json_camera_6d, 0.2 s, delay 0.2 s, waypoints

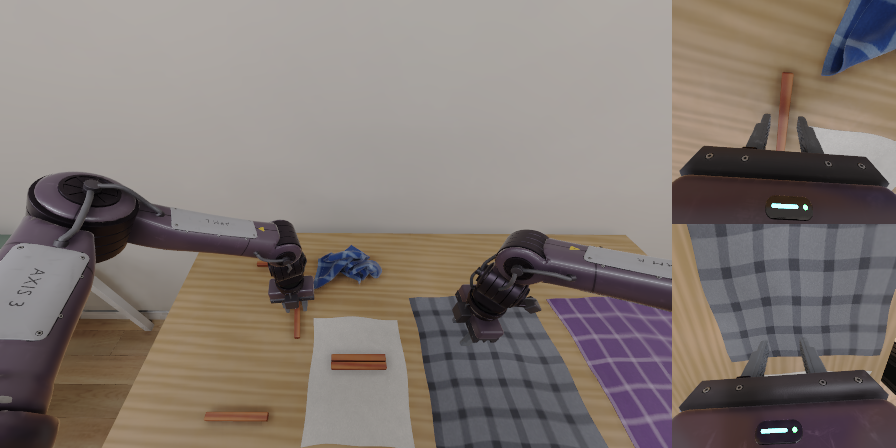R 305 258 611, 0 70 71, 0 71 -70, 44. L -113 236 715, 0 70 71, 100 -7 7, 38. Base. Head 0 45. Camera 1533, 0 -70 -71
{"right": {"position": [0.305, 0.258, 0.611], "rotation": [1.000, -0.002, -0.002, 0.000, 0.709, -0.705], "gripper": 0.044}, "left": {"position": [-0.113, 0.236, 0.715], "rotation": [-0.098, -0.706, 0.701, 0.995, -0.070, 0.068], "gripper": 0.038}, "base": [0.000, 0.000, 0.000], "head": [-0.002, 0.786]}

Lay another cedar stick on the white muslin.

{"right": {"position": [0.305, 0.258, 0.611], "rotation": [1.000, -0.002, -0.005, -0.002, 0.709, -0.705], "gripper": 0.044}, "left": {"position": [-0.112, 0.250, 0.727], "rotation": [-0.093, -0.706, 0.702, 0.996, -0.066, 0.067], "gripper": 0.035}, "base": [0.000, 0.000, 0.000], "head": [-0.001, 0.786]}
